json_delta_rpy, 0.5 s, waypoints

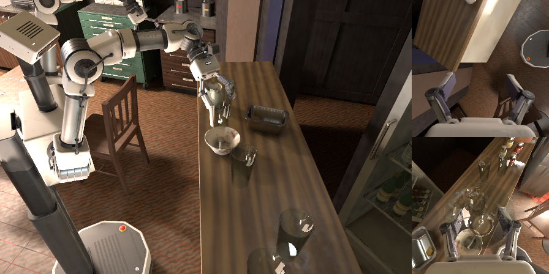R 528 -437 284, 8 -78 -62, -100 -10 -1, 71. L 555 264 207, 34 -38 -86, -93 -2 -36, 96. Camera 146 -1063 779, 35 67 -66, 88 -47 0

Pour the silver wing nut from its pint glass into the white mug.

{"right": {"position": {"x": 63.5, "y": 108.2, "z": -0.7}, "rotation": {"roll": 1.0, "pitch": -4.9, "yaw": 23.7}, "grip": 0.63}, "left": {"position": {"x": -0.4, "y": 0.6, "z": 0.1}, "rotation": {"roll": -0.1, "pitch": -0.1, "yaw": 0.0}}}
